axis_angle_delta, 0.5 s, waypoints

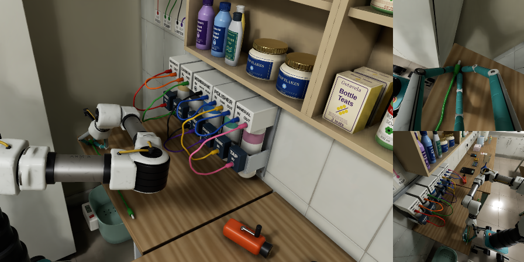R 418 183 9, -3 63 -77, 99 -8 -10, 15, tips 0 -19 199, 14 8 198, -3 5 194. Base. Camera 126 -898 780, 51 67 -54, 82 -56 8

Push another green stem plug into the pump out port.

position: -0.1 0.1 -1.0; rotation: -0.34 0.94 -0.11 0.2; gripper: 3.7; thumb: 0.0 3.5 -1.5; index: -4.0 -2.2 -2.2; middle: 2.6 -1.9 -1.5
base: 0.0 0.0 0.0
